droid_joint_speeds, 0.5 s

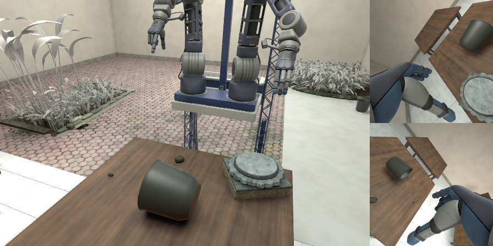R joints -19 -33 -25 132 -14 42 0, 473 -199 479, 0 0 -100, 100 0 0, 61, tips 13 -11 103, 13 89 104, 5 37 67, -9 33 60. L joints 21 -2 -12 125 39 31 -63, 566 296 400, 0 0 -100, -100 0 0, 81, tips 13 10 103, 18 -89 104, 3 -89 105, -11 -90 102. Torso joints 576. Camera 1403 287 639, -84 -33 -44, -37 93 1

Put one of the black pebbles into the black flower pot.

[0.02, 0.18, -0.06, 0.03, 0.01, -0.15, 0.06, 0.55, 0.001, 0.033, -0.019, 0.000, -0.038, -0.025, 0.000, 0.000, -0.007, 0.000, 0.000, -0.008, 0.04, 0.00, -0.04, 0.00, -0.01, 0.00, 0.01, 0.00, 0.000, 0.000, 0.000, 0.000, 0.000, 0.000, 0.000, 0.000, 0.000, 0.000, 0.000, 0.000, 0.000]
